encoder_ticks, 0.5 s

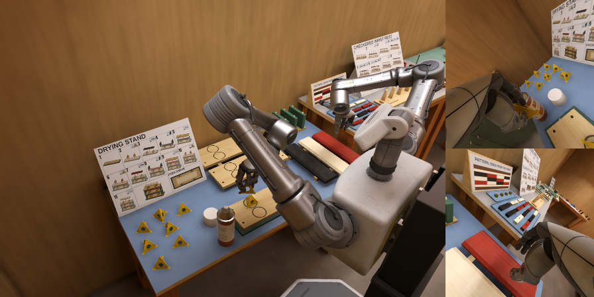R joints 109 102 -122 118 -111 90 -53, 421 -536 153, 0 0 -100, -2 -100 0, 40, tips 14 23 134, 26 79 135, 7 79 135, -11 44 71. L joints 124 33 -111 114 -72 98 -19, 429 117 221, -5 20 -98, -28 -94 -18, 21, tips 15 -32 134, 26 -68 135, 6 -70 135, -10 -45 65. Torso joints 593. Base. Camera -141 785 1085, 57 -54 -62, -70 -72 -1
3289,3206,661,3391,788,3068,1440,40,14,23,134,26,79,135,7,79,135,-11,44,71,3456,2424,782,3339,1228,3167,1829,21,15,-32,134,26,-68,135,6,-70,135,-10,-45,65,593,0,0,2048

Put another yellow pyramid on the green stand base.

3290,3205,661,3392,788,3070,1441,40,14,22,134,26,79,135,7,78,135,-10,44,71,3373,2210,781,3338,1032,3080,1847,7,14,-36,133,25,-66,135,6,-69,134,-10,-45,64,592,0,0,2048
